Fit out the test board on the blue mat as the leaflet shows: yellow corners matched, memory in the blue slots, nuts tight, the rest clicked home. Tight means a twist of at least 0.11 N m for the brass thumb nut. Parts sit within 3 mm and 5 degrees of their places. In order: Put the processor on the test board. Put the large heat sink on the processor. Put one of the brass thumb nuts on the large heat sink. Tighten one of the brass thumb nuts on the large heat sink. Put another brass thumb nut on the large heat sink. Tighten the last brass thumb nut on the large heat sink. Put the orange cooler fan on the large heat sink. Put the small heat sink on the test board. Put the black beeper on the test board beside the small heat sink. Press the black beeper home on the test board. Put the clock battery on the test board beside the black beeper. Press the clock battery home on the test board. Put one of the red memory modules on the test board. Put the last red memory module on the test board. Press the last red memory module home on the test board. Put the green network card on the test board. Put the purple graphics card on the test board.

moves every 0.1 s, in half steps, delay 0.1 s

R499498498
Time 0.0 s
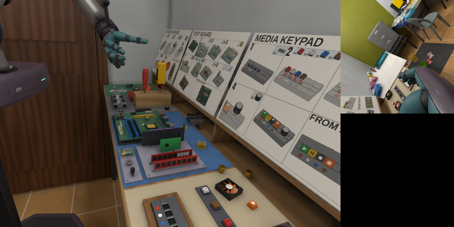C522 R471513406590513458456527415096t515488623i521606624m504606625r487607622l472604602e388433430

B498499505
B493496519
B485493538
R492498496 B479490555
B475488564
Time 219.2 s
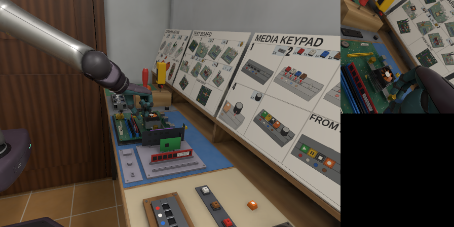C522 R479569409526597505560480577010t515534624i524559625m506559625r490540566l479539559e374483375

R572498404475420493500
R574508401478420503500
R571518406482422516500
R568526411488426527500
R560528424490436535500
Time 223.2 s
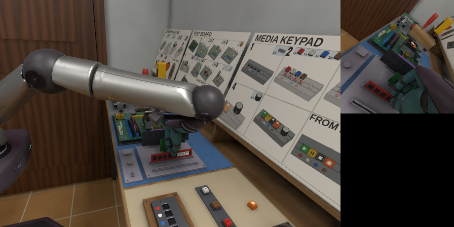C522 R505583376498600506467493594000t515540624i523554625m507553626r490540563l479539557e433524359

R496468501r500500497l500500498
R496460501r500500497l500500498
R496466501
R498478501t502520492m499489494r500501497l500501498
hold
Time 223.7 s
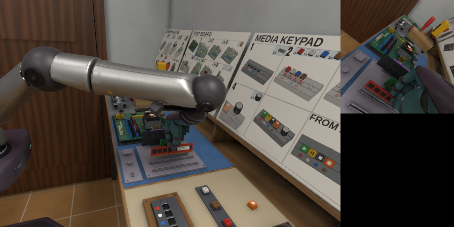C522 R505577376498600506467493594000t515540624i523553625m507553625r490540558l479540553e432523359

hold
Ri498491496r500501499l500501499
hold
R496496499500502500500
R490490503501506497500r499501499
R483482505502512493500
R465472515502524487500
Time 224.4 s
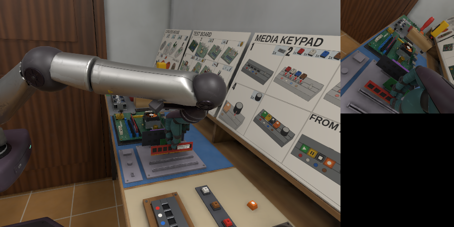C522 R505577376498600506467493594000t515540624i523553625m507553625r490542556l478542551e432523359

R446464523502536480500
R430458530503548476500
R417456535504558472500
R412456540504564472500
R408460546507566475500
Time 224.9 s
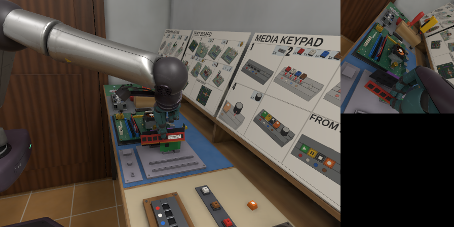C522 R494569382515599507496494600000t515540624i523553625m507553625r490542556l478542551e402494362

R410468554509566482500
R412476561513568489500
R415486571518568496500
R419494576520568502500
R427504580519568507500
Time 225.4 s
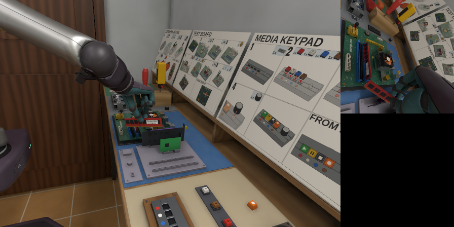C522 R478563392528596504538486592000t515540624i523553625m507553625r490542556l478542551e376483371

R436514583518568511500
R451522576512562511500i498492497r500501500
R467524567507552510500
R480524557503542510500
R488524550503538510500
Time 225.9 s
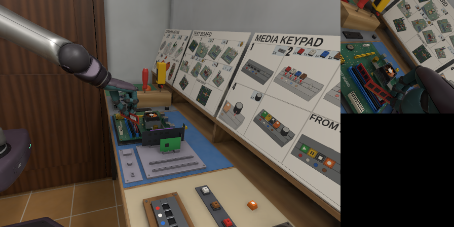C522 R465566408523597502575481563000t515540624i523554625m507553625r490543556l478542551e357482378

R491524545500534508500
R492524540500530508500
R493522538500526506500
R496524533502524506500
R497526524501518504500
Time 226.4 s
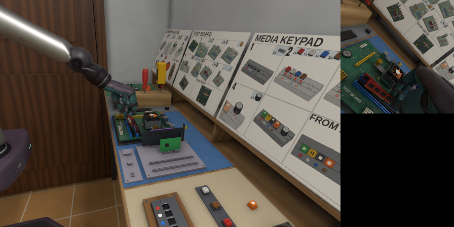C522 R463572417516599498589486544000t515540624i523554625m507553625r490543556l478542551e359482378

R498528515501512502500
hold
R500510500
R499502498
hold
